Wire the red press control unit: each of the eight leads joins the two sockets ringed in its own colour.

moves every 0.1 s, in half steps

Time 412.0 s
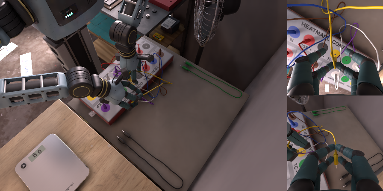C559 R487651334566573518541485410000t519494631i519507630m481514631r481490631e378593308 L483663365505600499482500402044t519530631i519470631m481492626r481509627e506566425

L502500504
Ri500497499
hold
hold
hold
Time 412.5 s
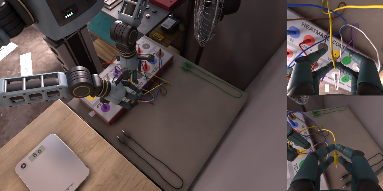C559 R487652334566573518541485410000t519494631i519507631m481514631r481490631e378593308 L483663365505600499482500402044t519530631i519470631m481492626r481509627e506566425

L500506500500500497500
L500512500
L500514500500500497500
L500512503
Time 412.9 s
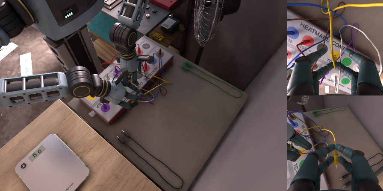C559 R487652334566573518541485410000t519494631i519507631m481514631r481490631e378593308 L483664365507600499482500402044t519530631i519470631m481492626r481509627e505566424

L500510503
L499510504
hold
hold
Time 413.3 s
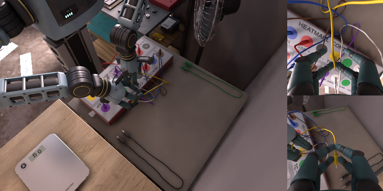C559 R487652334566573518541485410000t519494631i519507631m481514631r481490631e378593308 L483666365507600499483500402044t519530631i519470631m481492626r481509627e505567423

hold
L500508503
L500514503
L500520503
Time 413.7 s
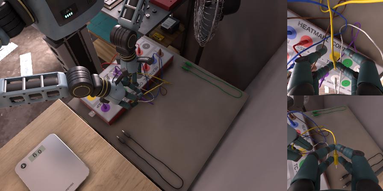C559 R487651334566573518541485410000t519494631i519507631m481514631r481490631e378593308 L483667365507600499483500402044t519530631i519470631m481492626r481509626e505568423

L500524503
L500526503
L500526503
L502524504
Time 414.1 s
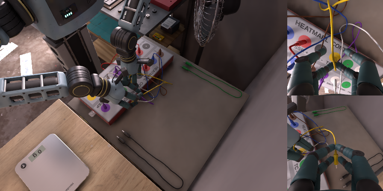C559 R487651334566573518541485410000t519494631i519507631m481514631r481490631e378593308 L483669365506600499483500402044t519530631i519470631m481493625r481508625e506569422

hold
hold
hold
L502508501e491496493
L502502501
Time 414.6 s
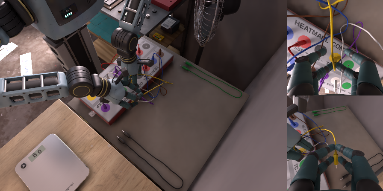C559 R487652334566573518541485410000t519494631i519507631m481514631r481490631e379593308 L483669365506600499483500402044t519530631i519470631m481493625r481508625e506569422

L502498501
L500494503
hold
hold
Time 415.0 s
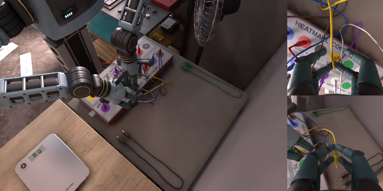C559 R487652334566573518541485410000t519494631i519507631m481514631r481490631e378593308 L483669365506600499483500402044t519530631i519470631m481492625r481508625e505568422

hold
hold
Lm500489500r500511500
Lm500487502r500513502
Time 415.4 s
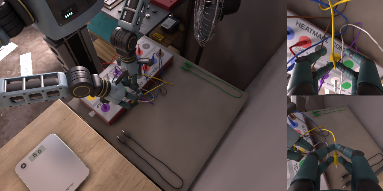C559 R487652334566573518541485410000t519494631i519507631m481514631r481490631e378593308 L483669365507600499483500402044t519530631i519470631m481489626r481512626e505568422

Lm500482505r500518505
Lm500480504r500520504
Lm500480503r500520503
Lm500479501r500521501
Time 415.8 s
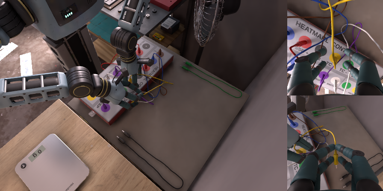C559 R487652334566573518541485410000t519494631i519507631m481514631r481490631e378593308 L483669365507600499482500402044t519530631i519470631m481466630r481534631e505568422

Lm500483500r500518500
Lm500488500r500512500
Lr500506500
hold
hold
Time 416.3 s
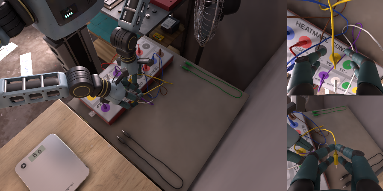C559 R487652334566573518541485410000t519494631i519507631m481514631r481490631e378593308 L483669365507600499482500402044t519530631i519470631m481452631r481548631e505568422

L500470503t500511500i500488499m500507500r500494500
L500436503t500520500i500479499m500498500r500503500
L500394503t500518500i500481500
L502370501499500502500i500488500r500505500
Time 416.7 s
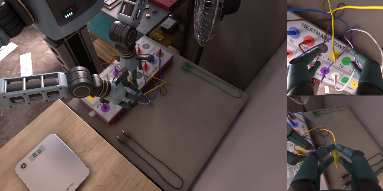C559 R487652334566573518541485410000t519494631i519507631m481514631r481490631e378593308 L484660365507600499483500402076t519547631i519454631m481452631r481548631e505564425

L515370491496494517500
L533392481491486537500
L552436467488476557500
L565478460485470570500
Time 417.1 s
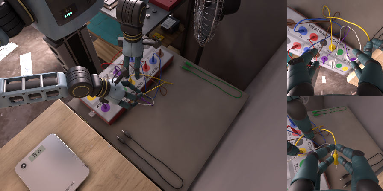C559 R487651334566573518541485410000t519494631i519507631m481514631r481490631e378593308 L487642362492599494489494401084t519550631i519450631m481450631r481550631e512562435

L572506455482468577500
L573520453480466579500
L569526453478466579500
L562530452479466578500
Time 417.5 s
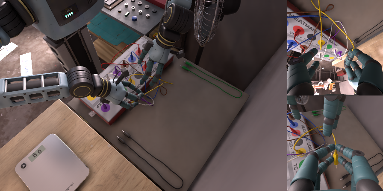C559 R487652334566573518541485410000t519494631i519507631m481514631r481490631e378593308 L498643354452585480513484402084t519550631i519450631m481450631r481551631e523581440

L552534447479464578500
L538540443480466576500
L505544445485474557500
L473546453491484534500
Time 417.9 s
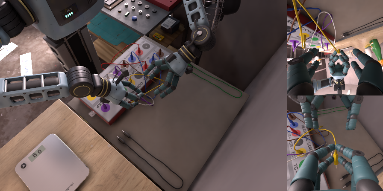C559 R487652334566573518541485410000t519494631i519507631m481514631r481490631e378593308 L504649344427556461537485409084t519550631i519450631m481450631r481551631e524601438

L464532468
hold
hold
hold
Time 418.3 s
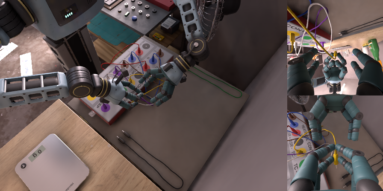C559 R487652334566573518541485410000t519494631i519507631m481514631r481490631e378593308 L500653340425550457541485410084t519550631i519450631m481450631r481551631e522606435

hold
L500498503499500502500
hold
L487506497t500489500i500511500m500511500r500489500
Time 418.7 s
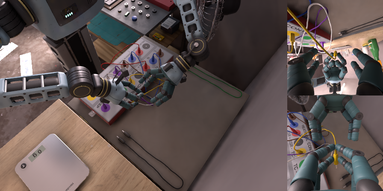C559 R487652334566573518541485410000t519494631i519507631m481514631r481490631e378593308 L500653340425550457541485410084t519550631i519450631m481450631r481551631e522606435

L468520485t500491501i500514501m500515501r500486501
L456530478t500497500i500503500m500504500r500497500
L456528478t500496500i500503500m500503500r500496500e483510471
L468520485t500489499i500516498m500517498r500483498
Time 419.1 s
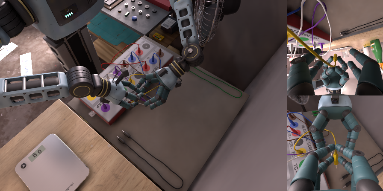C559 R487652334566573518541485410000t519494631i519507631m481514631r481490631e378593308 L495657336424550457541485410068t519543632i519458632m481459631r481542632e520608432

L482510493t500473495i500539490m500540490r500460490
Lt500495499i500508499m500507499r500492499
Lt500509500i500487501m500486501r500513501
Lt500515502
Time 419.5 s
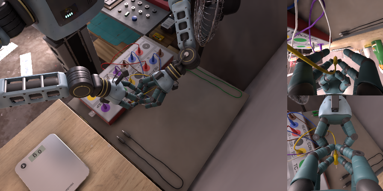C559 R487652334566573518541485410000t519494631i519507631m481514631r481490631e378593308 L492658335425550457541485410032t519527630i519479629m481481628r481520629e520608431

hold
hold
hold
Lt500491500i500508500m500515500r500485500
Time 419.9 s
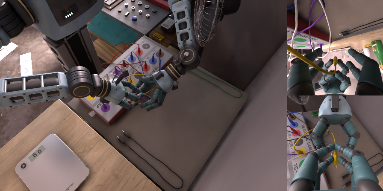C559 R487652334566573518541485410000t519494631i519507631m481514631r481490631e378593308 L492658335425550457541485410062t519539631i519461631m481462631r481538631e520608431

Li500509500m500513501
Lm500520497r500480497
Lm500520495r500480495
Lm500520494r500481494
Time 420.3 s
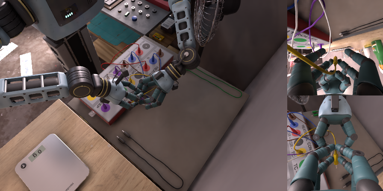C559 R487652334566573518541485410000t519494631i519507631m481514631r481490631e378593308 L492658335425550457541485410045t519530631i519469631m481481629r481518629e520608431

Lm500519492r500481492
Lm500518491r500482491
Lm500517490r500483490
Lm500517490r500483490
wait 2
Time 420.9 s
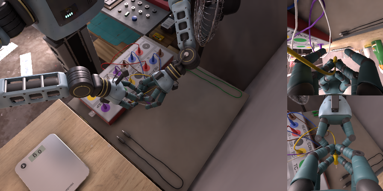C559 R487652334566573518541485410000t519494631i519507631m481514631r481490631e378593308 L492658335425550457541485410044t519530631i519470631m481492626r481508626e520608431

R487486500t500500499i500498499m500496499r500505498
R475474496t500496500i500503500m500499499r500500499
R461462484502508504500t500490501i500509501m500502500r500495500
R457462473504520511500t500490501i500510501m500505501r500492501
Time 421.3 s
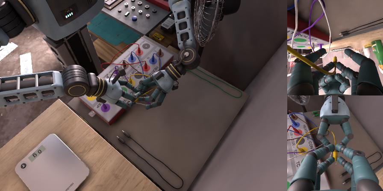C559 R485649333566573518541485410001t519491630i519508631m481513630r481491630e374592309 L493658335425550457541485410044t519530631i519470631m481492626r481508626e520608431

R471482459509542520500
R488508452512558527500m500502500r500496500e520482498
R500516462510550523500e531482497 Le496522505
Le495540509
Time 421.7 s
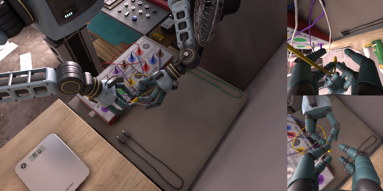C559 R481648325559580506517494402018t519483631i519517632m481517631r481483631e374590309 L492658335425550457541485410044t519530631i519470631m481492626r481508626e520608431

Le493556509
Le488560508
Le482562506
R499500502 Le478564502
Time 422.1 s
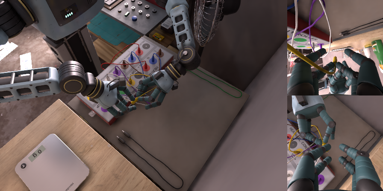C559 R481648324558582503512495401019t519483631i519517632m481517631r481483631e375589309 L492658335425550457541485410044t519530631i519470631m481492626r481508626e518618433

R500502500500502500500 L500498503500500497500e473560499
R504514485504522511500 L490490512504504488500e487534507
R509530463510548523500 L472478526508508473500e507502513
R511544448515568532500 L449462544516514454500
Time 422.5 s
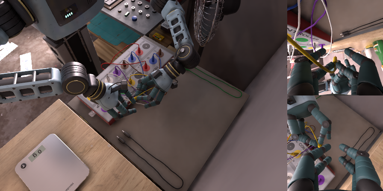C559 R481649323556583501506497400019t519483631i519517632m481517631r481483631e378589309 L491658336426553459540485409044t519530631i519470631m481492626r481508626e516625434

R513552439514580537500 L427450557522520441500
R511560435516582538500 L404442559528522430500
R508568435516582538500 L385438554529524426500
R505582443512572533500e595514509 L365436541528524423500
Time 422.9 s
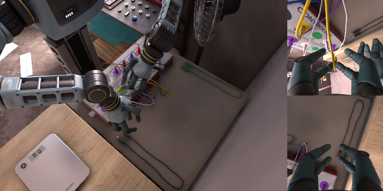C559 R483661311531594489458503409019t519483631i519517632m481517631r481483631e392589309 L477649345449582476523486404044t519530631i519470631m481492626r481508626e520612433

R502594456510556526500 L351436529528526423500
R501592473505536517500 L342446522528524423500
R498578486 L341464516527524427500
R497552498 L370506512522518443500
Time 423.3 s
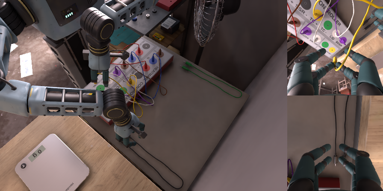C559 R483674304516598487437501423019t519483631i519517632m481517631r481483631e403593310 L456641349482598494507495400044t519530631i519470631m481492626r481508626e505593413

L413550510514512463500
L455586508507506482500
Re504502501 L485602506e478552485
R505500504 L496598505e493556492
